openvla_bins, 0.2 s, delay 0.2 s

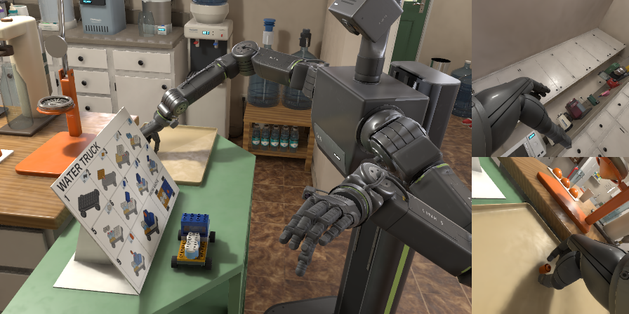R -302 -18 1414, -4 88 47, -99 4 -17, 17, tips 13 19 105, 13 60 106, 5 36 63, -8 34 56, -18 33 50. L 76 125 521, -54 75 -38, 26 59 77, 81, tips 13 10 103, 18 -89 104, 3 -90 105, -11 -90 102, -24 -88 86. Base. Camera 690, 4 -88 -47

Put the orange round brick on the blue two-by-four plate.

128 128 128 128 128 128 37 128 131 128 128 124 128 128 128 128 128 128 128 128 128 128 128 128 128 128 128 128 255 128 128 128 128 128 128 128 128 128 128 128 128 128 128 128 128 128 128
